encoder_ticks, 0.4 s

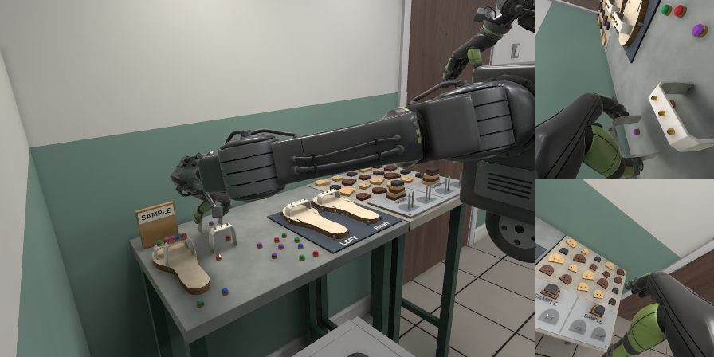R joints 121 68 -78 122 -89 96 -127, 395 -270 351, 0 0 -100, 100 0 0, 96, tips 15 -12 123, 21 106 124, 4 106 125, -13 107 122, -28 104 102. L joints 72 68 -86 65 134 -41 -114, 587 478 55, 57 19 -80, -31 95 0, 63, tips 15 -8 124, 24 -87 125, 6 -86 125, -10 -40 61, -21 -40 55. Torso joints 381. Camera -267 688 424, 86 -40 -30, -44 -90 -7
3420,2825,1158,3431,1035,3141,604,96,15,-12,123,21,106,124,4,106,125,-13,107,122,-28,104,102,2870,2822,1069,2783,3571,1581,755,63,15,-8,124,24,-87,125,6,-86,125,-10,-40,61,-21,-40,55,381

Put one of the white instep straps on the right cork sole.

3421,2823,1159,3427,1036,3143,602,96,15,-12,123,21,106,124,4,106,125,-13,107,122,-28,104,102,2978,2849,973,2999,3407,1648,1009,48,16,-29,122,23,-76,125,6,-77,124,-10,-41,58,-21,-40,53,379
